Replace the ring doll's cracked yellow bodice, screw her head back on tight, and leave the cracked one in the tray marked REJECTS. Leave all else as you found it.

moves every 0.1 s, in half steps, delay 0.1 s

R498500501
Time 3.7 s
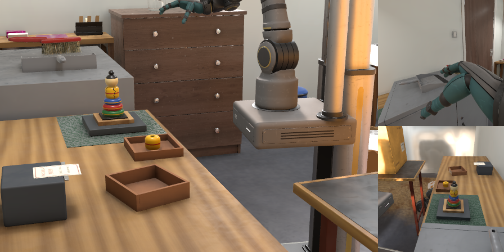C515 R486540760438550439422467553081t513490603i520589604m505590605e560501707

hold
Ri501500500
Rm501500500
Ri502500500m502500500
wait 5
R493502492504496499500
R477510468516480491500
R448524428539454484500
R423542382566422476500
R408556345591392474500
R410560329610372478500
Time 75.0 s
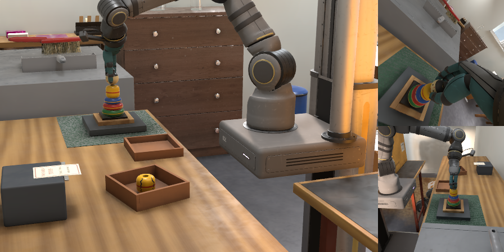C515 R446572644499600498508502600027t514520604i521558605m505561605e516513648

R503502501506582498500t500499500i500501500m500501500e446540463
R502500499504520499500t500499500i500501500m500502500
R502498499502464499500t500499500i500502500m500502500
R502498499500412500500t500498500i500503500m500502500
R501498502500380500500t500494500i500507500m500505500
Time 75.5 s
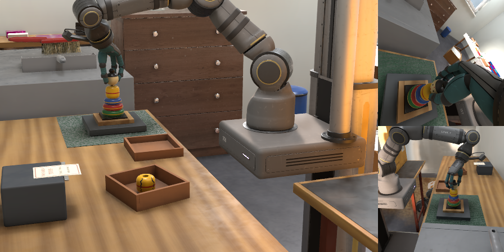C515 R446572644500600500538500592032t513517604i521560605m505563605e514514644

R503498501500360500500t500494500i499507500m500503500
R503498501500352500500i499504500
R504498499502350499500t500498500m501500500
R502498499502352499500
R502500499500364500500
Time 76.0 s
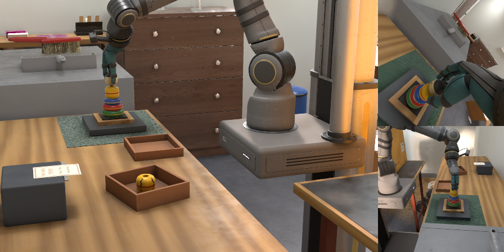C515 R446572644501600499446501584043t513511605i520567605m505566606e538501642

R500498500500378500500t500501500
R498496501499390503500
R497496503500398504500
R495496504498402505500
R493494505497400503500
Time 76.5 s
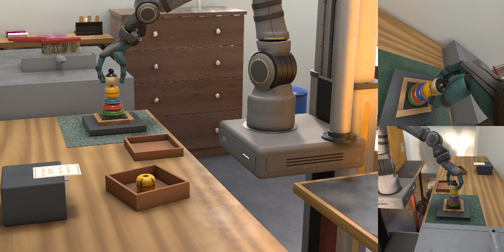C515 R447572643502600501402502519042t513512605i520567605m506566606e547499637

R494494502497390503500
R494496500499376503500e462518587
R496496500497364503500
R497494499496354501500
R498494501496350500500
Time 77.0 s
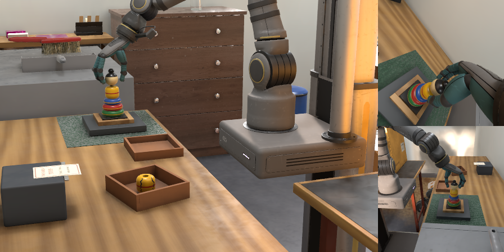C515 R447572644501600502418502443042t513512605i520567605m506566606e539503653

R499496503496348500500
R499500503497348499500
R501502504499352498500
R501504502499374498500
R501504502499404496500t499502500i500498500m500497500
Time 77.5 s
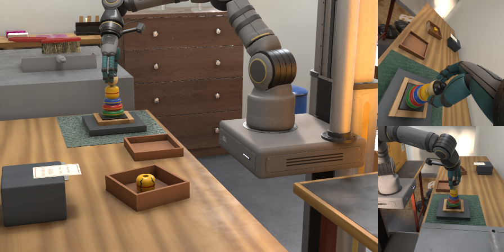C515 R447571644499600501507501400042t513512605i520567605m506566606e518520667

R501502502500440496500t499505500i500495500m500495500
R501502502501466497500i500495500m500494500
Rt500505500i500495500m500494500
Rt500504500i500494500m500494500
Rt500499500i500494500m500499500
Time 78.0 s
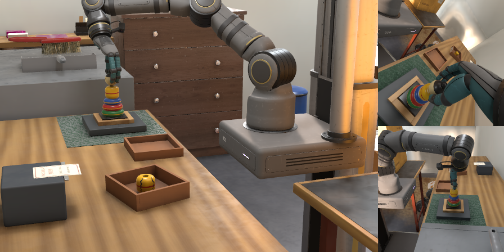C515 R447571644500600500542500409032t512516605i520561606m506561606e511526665

Ri500494500
Rt501507499i500497499m500496498
Rt501516497i499496499m500492498
Rt501514498i499498499m500494499
R500498500500522500500t501511498i499497499m500495499
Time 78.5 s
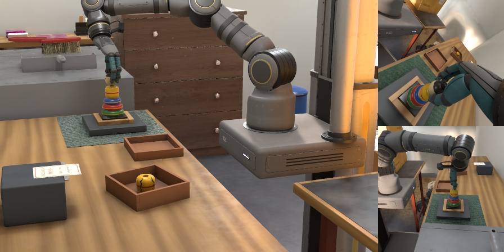C515 R447572644500600500542500409029t512517605i520558606m506560606e511526665

R500498500500552500500t501512497i499495498m499493497
R500498500500588500500t501513497i499493498m499492497
R502498499500618500500t501514497
R502498499498638501500t502516496m500491497
R502498499498648501500t502518496i499492498
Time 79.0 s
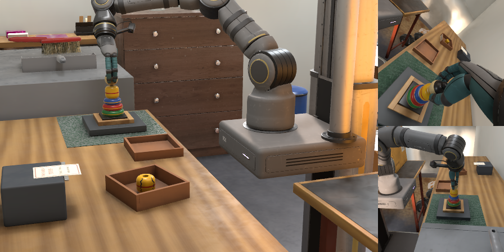C515 R447571644500600501496501400029t512518604i520558605m505559605e525515666

R500500500498652501500t502519495m500490497
R499502503500652500500i499491498
R499502503500646500500
R500500504501638502500
R501500502501628502500
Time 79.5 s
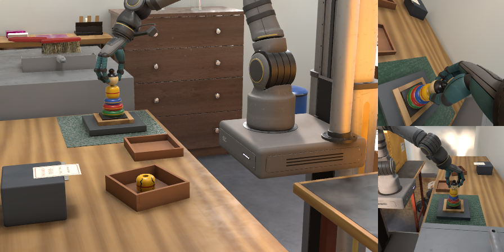C515 R447572644501600500413501450028t512518604i521558605m505560605e542501646

R501500502501616502500
R500500500501606502500
R500500500501600502500
R499500498501602502500
R497500499501608502500
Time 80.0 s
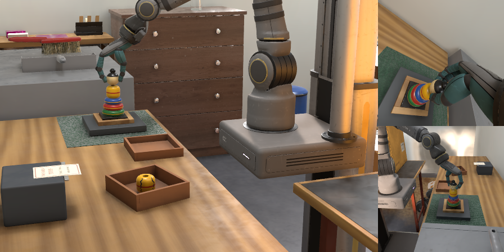C515 R447572644502600499403502525028t512519604i521558605m505560605e547499637

R496498500503618503500
R496498501505630502500e417524546
R496498501505642502500
R496498501505648502500
R498500501504652500500
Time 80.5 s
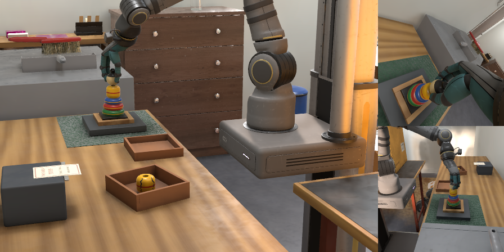C515 R447572644501600498454502589028t512519604i521558605m505560606e531504644

R500500500504652499500
R500500500504640499500t501510498i499495499m500494498
R502500499504610499500t500501500i500499500m500499500e413566494
Rt500499500i500501500m500501500
R502500499501504497500t500499500i500502500m500502500
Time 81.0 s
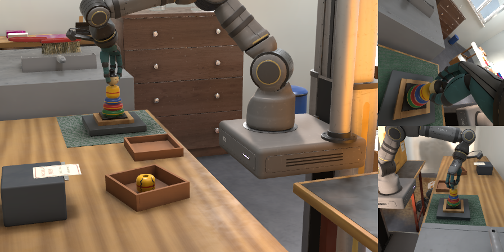C515 R447572644499600500544501590030t512517604i521559605m505560606e511517644

R500500500501448497500t500499500i500503500m500502500
R500500500500400500500t500498500i500503500m500503500
R500498500500372500500t500495500i499507500m500505500
R503498501500356500500t501496500
R502498499500350500500i499504500
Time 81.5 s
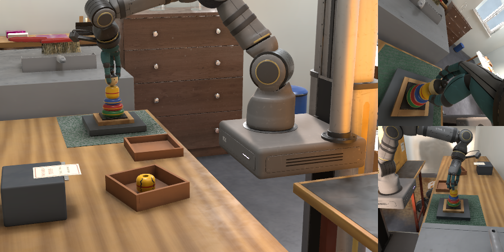C515 R446572644500600499499501600039t512514604i521565605m505565606e524507644

R502500499500350500500i500501500
R502500499500356500500
R502500499501370502500
R501498502501382502500
R497496503500392504500
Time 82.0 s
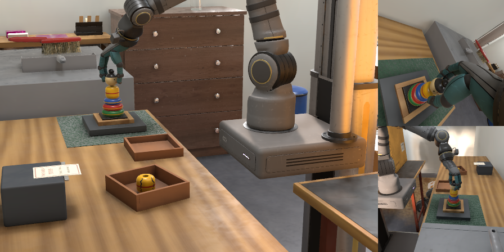C515 R447572643502600499416502555042t513512604i520567605m505567606e545500638

R495496504500398504500
R493496505500402504500m501500499
R495496504499398503500
R494496502499384503500e470512575
R494496500496368501500
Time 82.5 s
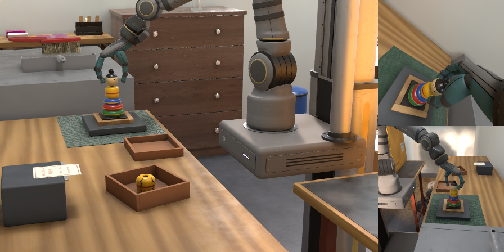C515 R447572644501600501401502487043t513512604i520567605m506567605e545500641

R496494500496356501500
R498494501496350501500
R499496503496348501500
R499500503498348501500
R500502504497348499500
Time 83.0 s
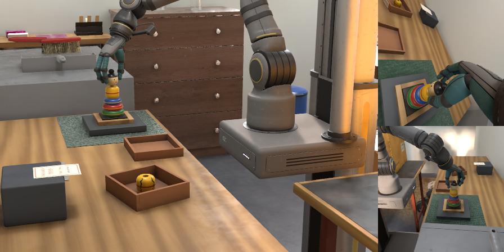C515 R447571643500600501455501410043t513512604i520567605m506567605e530511665

R500504504499360498500
R500506504501386497500
R501504502501418497500t500505500i500495500m500496500
R501502502501450497500
R500502500501474497500t500505500i500495500m500495500
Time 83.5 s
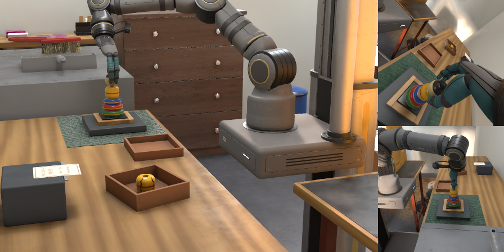C515 R447572644499600500535500406039t513514604i520565605m506565605e512526667

Rt500499500i500494500m500496500
Ri500494500m500496500
R500500500i500494500m500496500
Ri500499500m500496500
Rm500496500
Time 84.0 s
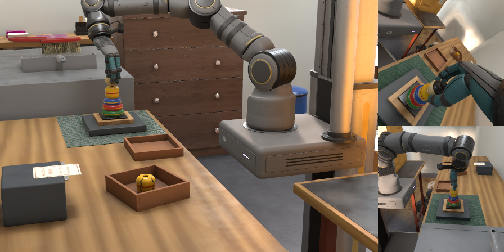C515 R447572644500600500542500409033t513513604i521558606m506559605e511527666

Rt500501500m500496500
Rt500507499i499495499m499498499
Rt501514498i499492498m499496498
R501500502t501519496i499490497m499494497
Rt501514498i499493498m500495498
Ri499492498m500494498
R500498500
hold
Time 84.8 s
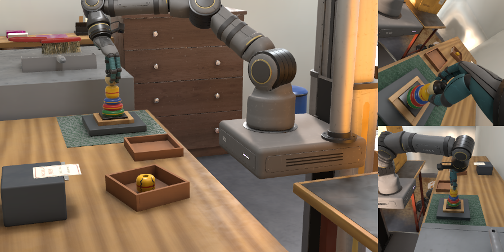C515 R447572644500600500542500409029t513515604i521556605m505557605e511527666

hold
R500500500500530500500
R500500500500562500500
R500498500501600502500
R500498500500626500500t502516497i498491498m500493498
R500498500500642500500t502518496
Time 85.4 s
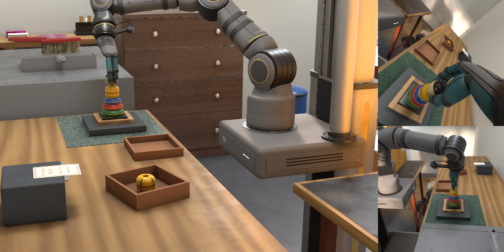C515 R447572644500600501500501400029t512515604i521556605m505557605e521519668

R501500502498650501500t502520495i498490497m500492497
R501500502498652501500
R501502504500652500500t503520496m499491497
R501502504500644500500
R501502504501636502500
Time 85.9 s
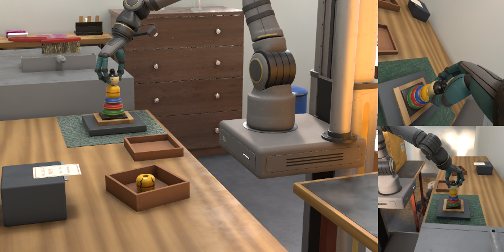C515 R447572644501600500415501447028t511516604i520556605m505557605e541502650

R501500504501624502500
R501500502501612502500
R500502500501604502500
R499502498501600502500
R499502498503604501500
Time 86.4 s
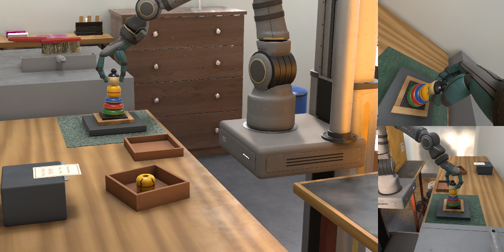C515 R447572644501600499403501522028t512516604i520556605m505557605e547499637

R497500499503608501500
R496500501503620501500
R496500501503634503500e408528550
R496500501505646502500
R496500501505650502500
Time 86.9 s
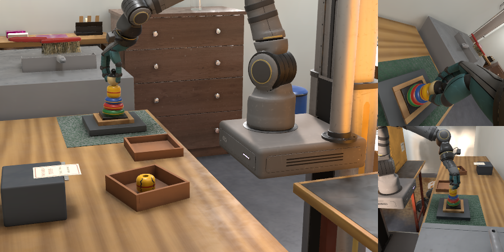C515 R447572644501600498450502587028t512516605i520556605m505557605e535503644

R498502501504652500500
R500502500504652499500t503517496m500492497
R502502499503632497500t501508499i499496499m500496499
R501502497503600497500t500499500i500501500m500501500
R501500497503544497500
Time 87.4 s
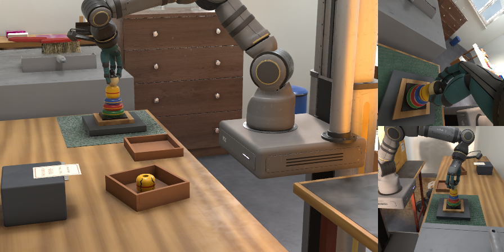C515 R447572644499600499542501591030t512515605i520557605m505558605e512516644

R502500499502488499500t500499500i500502500m500502500
R502498499502432499500t500498500i500502500m500502500
R500498500500390500500t500496500i500504500m500504500
R500498500500364500500t500496500i500509500m500507500
R500498500500354500500t501499500i500509500
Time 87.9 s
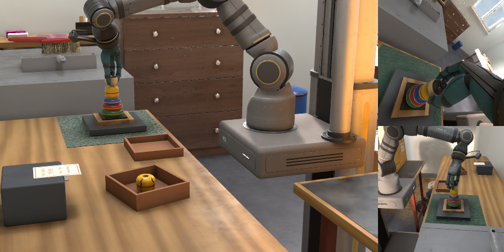C515 R447572644500600499503501600039t512511605i520563605m505563605e521509644

R502500499502350499500
R502500499500350500500i500501500
R502500499500360500500
R503498501501374502500t500501500i500498500
R500498500499386503500
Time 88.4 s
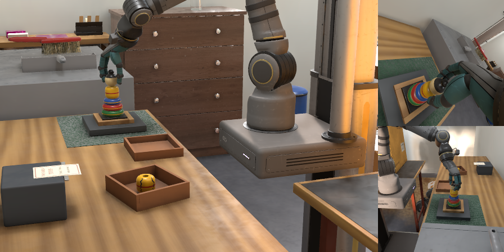C515 R447573644502600500418502557043t512511605i520567605m505567605e543500639

R497496503500394504500
R495496504500400504500
R493494505500402504500
R494496502499394503500
R494496502498378501500e463514573
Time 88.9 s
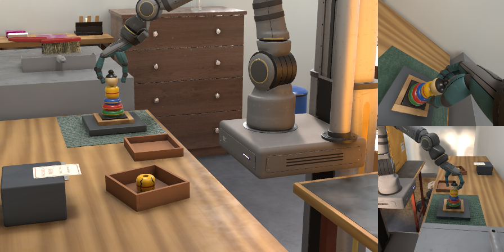C515 R448572644502600501400502491042t512512605i520567605m505567605e546499639

R496496500496364501500
R496496500496354501500
R496496501496350501500
R498498501496348501500
R499500503498348501500
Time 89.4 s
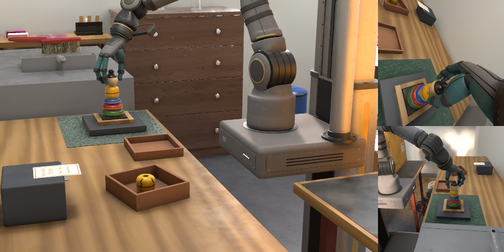C515 R447572644500600501451501413042t512512605i520567605m505567605e533508659

R500502504498348501500
R500504504499366498500
R501504504501394497500i500499500
R501504502501430497500t500505500i500495500m500495500
R501502502501458497500
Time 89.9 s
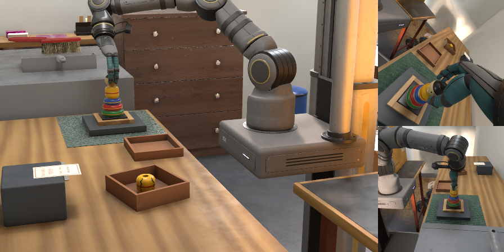C515 R447572644499600500534500406041t512513605i520565606m505566605e513524665

Rt500505500i500494500m500495500
R500500500t500505500i500494500m500495500
Rt500500499i500494500m500495500
Rt500499500i500494500m500498500
Rt500503500i500499500
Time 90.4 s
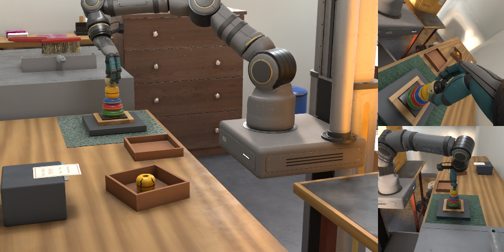C515 R447572644500600500542500409031t513515604i520558606m505560605e511526664

Rt501512498i499497499m500497499
R500500500500506500500t501519496i499494498m500494498
R500500500500532500500t502521494i498491497m500491497
R500500500501566502500
R500500500500602500500t502520495i499490497m500490497
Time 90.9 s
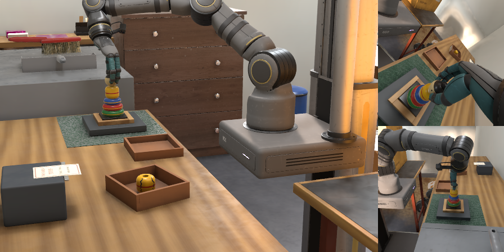C515 R447572644500600500529500404028t513518604i520558605m505560605e514523665

R500500500500628500500i499489497
R500500500500642500500
R500500500500650500500
R501500502500652500500
R501500502500652500500
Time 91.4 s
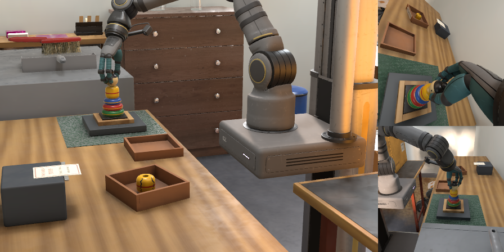C515 R447572644501600500441501419028t513518604i521557605m505559605e535506657

R501500504501644502500
R501502504501636502500
R501500504501624502500
R501500502501612502500
R500502500501604502500
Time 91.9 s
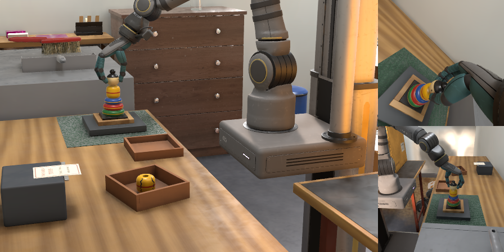C515 R447572644501600500400501498028t513518604i521557605m505559605e546499638

R498502501501602502500
R498502501501606502500
R496500501503610501500
R496500501503624501500
R496500501503636501500e404528541
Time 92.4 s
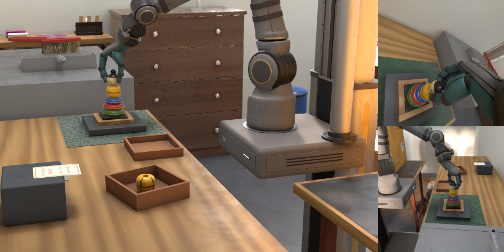C515 R447572644501600499424502565028t513518604i521557605m505560605e542500639

R498500501504646500500
R498500501504650500500
R500502500504652500500
R500502500504650499500t501516496i499492498m500492497
R501502497504626499500t500506499i499497499m500497499e399574495
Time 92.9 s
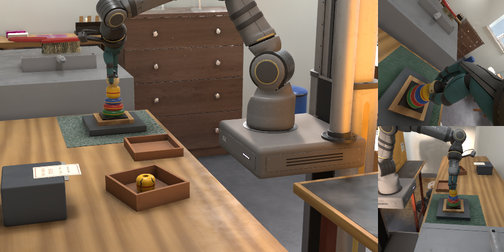C515 R447572644499600499515502599028t513518604i521557605m505559605e519510643

R501500497503592497500t500499500i500501500m500501500
R501500497503532497500t500499500m500501500
R502500499501476497500t500499500i500502500m500502500
R502500499500422500500t500498500i500502500m500502500
R502500499500384500500t500495500i500506500m500505500
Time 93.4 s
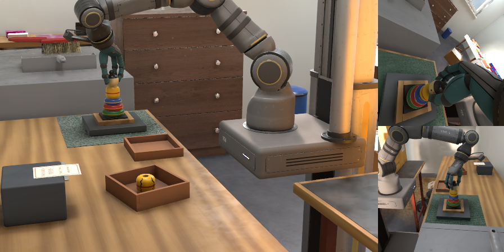C515 R447572644500600500534500594033t513515605i521560605m505562605e514514643

R501498502500362500500t500495500i499508500m500505500
R500498500500352500500t500497500i499506500e624432498
R502498499500350500500i499503500
R502500499500352500500
R502500499500362500500t500501500
